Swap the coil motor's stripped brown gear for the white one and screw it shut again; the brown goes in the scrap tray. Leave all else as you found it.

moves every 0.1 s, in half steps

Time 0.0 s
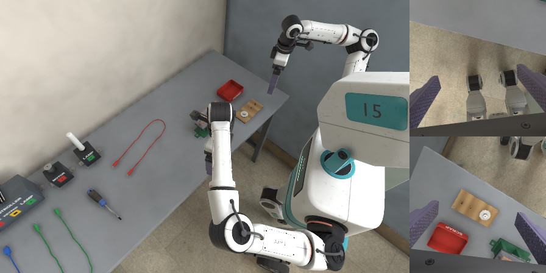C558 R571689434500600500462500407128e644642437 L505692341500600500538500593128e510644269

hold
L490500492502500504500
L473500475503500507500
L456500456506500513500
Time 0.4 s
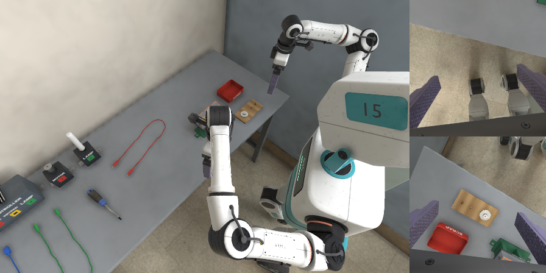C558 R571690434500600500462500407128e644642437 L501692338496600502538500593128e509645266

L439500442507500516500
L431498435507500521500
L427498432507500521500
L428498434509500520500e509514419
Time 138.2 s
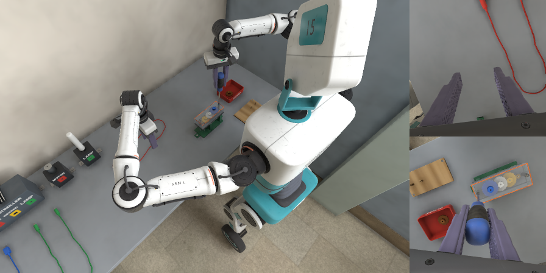C558 R510689430500600501401500484029e580633454 L436707368500600500433500574054e445650293

R500502500500612500500
R500502500500612500500
R500502500502612499500e507476490
R500502500502614499500
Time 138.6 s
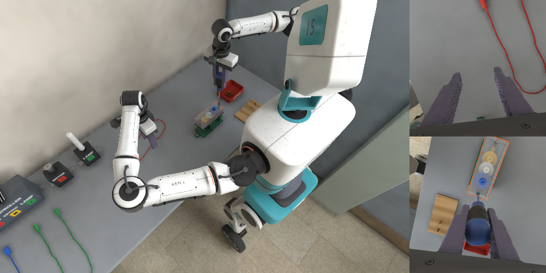C558 R510689430501600500423501564029e581629453 L436707368500600500433500574054e445650293

R500502500502614499500
R500502500501612502500
R500502500501612502500e508474490
R500502500500612500500
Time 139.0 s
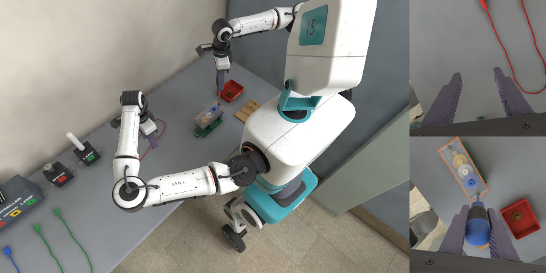C558 R510689430501600500500500600029e582624450 L436707368500600500433500574054e445650293

R498502501502612499500
R500502500502614499500
R500502500500614500500e508472483
R501502502500612500500
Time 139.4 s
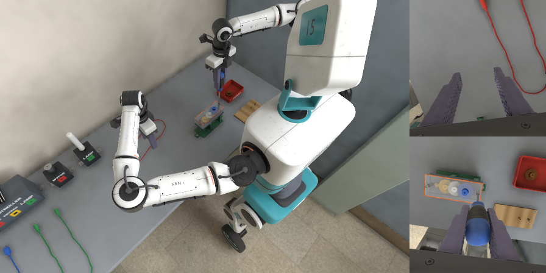C558 R510689430501600499577500564029e583618447 L436707368500600500433500574054e445650293

R500502500502612499500
R500502500502612499500
R500502500502612499500
R500502500502604499500e500470471
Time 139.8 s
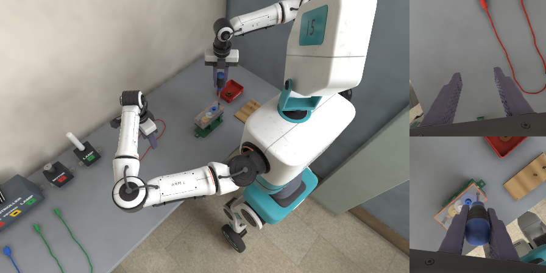C558 R510689430499600499599500483029e584612443 L436707368500600500433500574054e445650293

R500502500502564499500
R501502502500522500500
hold
hold
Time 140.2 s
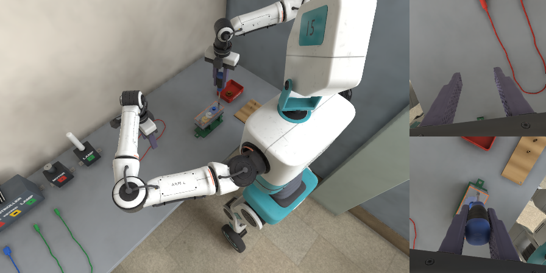C558 R510689430499600499590501455029e585610441 L436707368500600500433500574054e445650293

R500494500502492499500
R500488500502476499500
R498488501500440500500
R498496501500406500500
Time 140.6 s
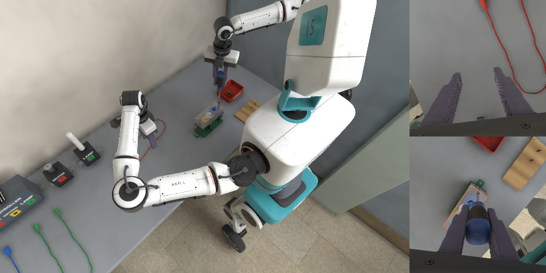C558 R510688430499600499597500477029e584611442 L436707368500600501433500574054e445650293

R500500500500392500500
R500500500500390500500e496524520
R500498500500390500500
R500500500500390500500
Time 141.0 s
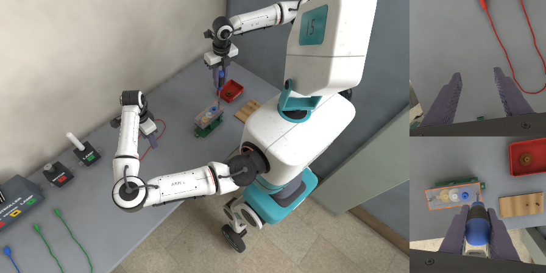C558 R510688430501600499582500558029e583617447 L436707368500600501433500574054e445650293

R500500500498390501500
R500500500498390501500
R500500500500388500500e493520510
R500500500500388500500
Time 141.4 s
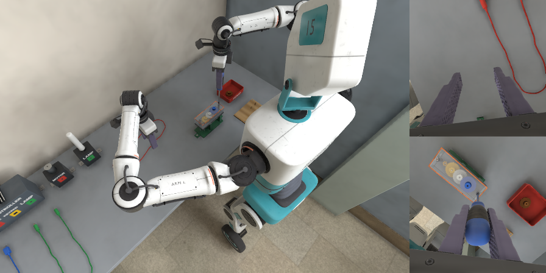C558 R510688430501600499521501598029e582623450 L436707368500600500433500574054e445650293

R499500498500390500500
R500500500500390500500
R500500500500388500500
R500500500500388500500e496516506
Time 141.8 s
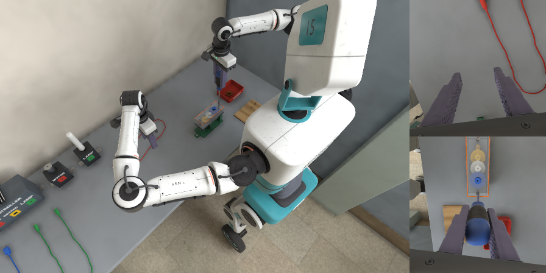C558 R510688430501600501431500573029e581628452 L436707368500600500433500574054e445650293

R500500500500390500500
R500498500500390500500
R500500500500388500500
R502500499500388500500
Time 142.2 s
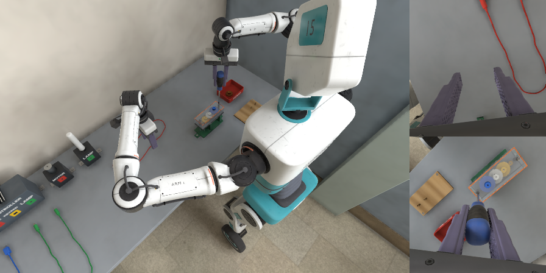C558 R510688430500600501400500496029e580633454 L436707368500600500433500574054e445650293

R500500500502390499500e498514505
R500500500502390499500
R500500500499388498500
R500502500499396498500
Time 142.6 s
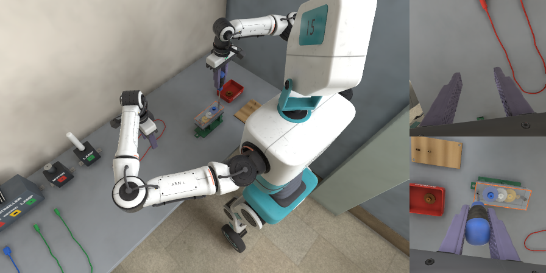C558 R510688430499600501438501422029e579637455 L436707368500600500433500574054e445650293

R500506500500436500500
R500512500500486500500
R500510500500546500500e504490498
R500504500500592500500
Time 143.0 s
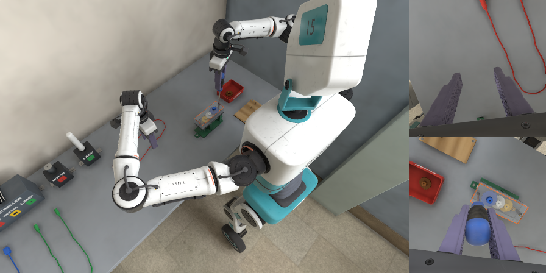C558 R510689430499600501448500415029e579638456 L436707368500600500433500574054e445650293

R500502500502610499500
R500502500502612499500
R500502500500612500500
R501502502500612500500
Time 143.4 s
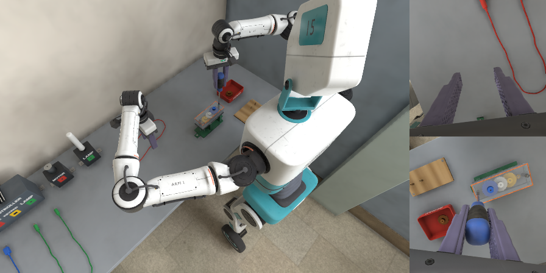C558 R510689430500600501401501483029e580634455 L436707368500600500433500574054e445650293

R500502500500614500500e506478493
R500502500502614499500
R500502500502612499500
R500502500502612499500
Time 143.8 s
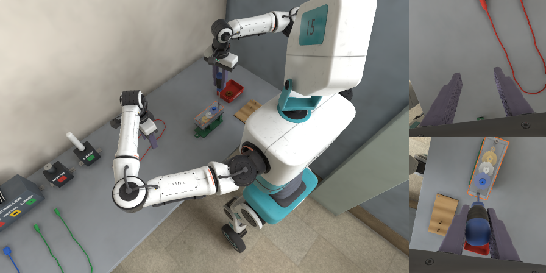C558 R510689430501600501424501564029e580630453 L436707368500600501433500574054e445650293

R500502500500612500500
R500502500500612500500e508476490
R500502500500614500500
R500502500502614499500
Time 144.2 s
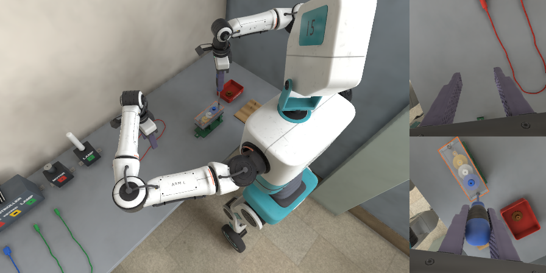C558 R510689430501600499500501600029e581625451 L436707368500600500433500574054e445650293

R500502500502612499500
R500502500500612500500
R500502500500612500500e509472485
R500502500500612500500
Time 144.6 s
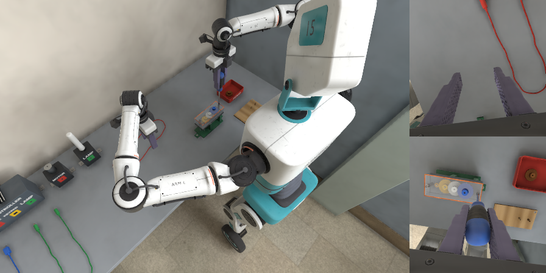C558 R510689430501600498576501565029e583619448 L436707368500600500433500574054e445650293

R500502500502614499500
R500502500502614499500
R500502500502612499500
R500502500500604500500
